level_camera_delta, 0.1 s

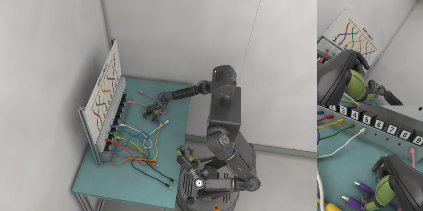R -90 1738 1316, -16 91 -37, -99 -14 10, 35, tips 15 11 110, 15 80 111, 7 43 74, -10 40 66, -22 39 60. L 133 1497 937, 10 -9 99, 87 49 -5, 17, tips 17 -25 106, 17 -69 108, 6 -44 75, -10 -40 66, -21 -39 59. Base. Camera 1746, -1 77 64, 100 2 0

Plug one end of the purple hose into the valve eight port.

R494487501500500498498t500501500i500500500m500500500r500500500l500500500 L500500500500500500501t500500500i500500500m500500500l500500499 B500500500
